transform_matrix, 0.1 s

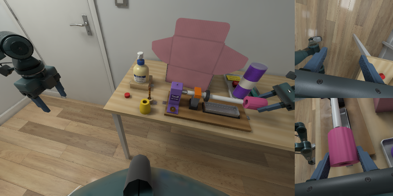R 476 -526 100, 20 69 -70, 96 -29 -1, 57. L 461 329 180, 0 0 -100, 96 -28 0, 74. Base. Head -3 44. Camera 111 -4 521, 71 -3 -70, -5 -100 0
right matrix: 0.209 0.957 0.201 0.476 0.668 -0.290 0.686 -0.526 0.714 -0.009 -0.700 0.100; gripper: 0.057
left matrix: 0.284 0.959 -0.003 0.461 0.959 -0.284 0.003 0.329 0.002 -0.004 -1.000 0.180; gripper: 0.074
base: 0.000 0.000 0.000
head: -0.049 0.774

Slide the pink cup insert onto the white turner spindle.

right matrix: 0.208 0.957 0.200 0.476 0.668 -0.289 0.686 -0.523 0.714 -0.009 -0.700 0.100; gripper: 0.051
left matrix: 0.283 0.959 -0.005 0.461 0.959 -0.283 0.003 0.330 0.001 -0.005 -1.000 0.179
